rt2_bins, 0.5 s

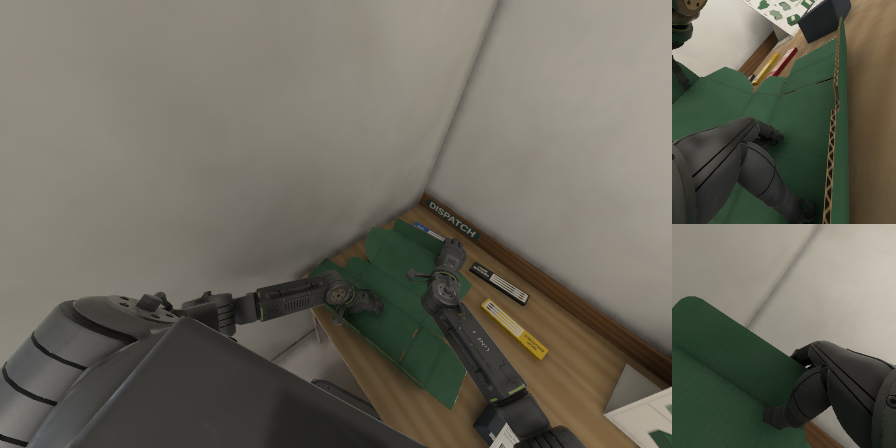R 604 -115 179, 69 2 -73, 71 -20 67, 46, tips 12 10 105, 18 69 105, 4 69 105, -10 69 102, -23 72 92. L 393 46 13, -1 -4 -100, -45 89 -3, 81, tips 13 8 102, 18 -89 104, 3 -90 105, -11 -90 102, -24 -88 86. Base. Head 24 49. Camera 122 31 758, 60 26 -76, 40 -92 0

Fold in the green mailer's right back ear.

0 128 115 127 147 190 133 109 128 128 128 128 128 128 128 128 128 128 128 128 128 128 128 128 128 128 128 128 128 33 128 128 128 128 128 128 128 129 128 128 128 128 128 128 128 128 128 128 128 128
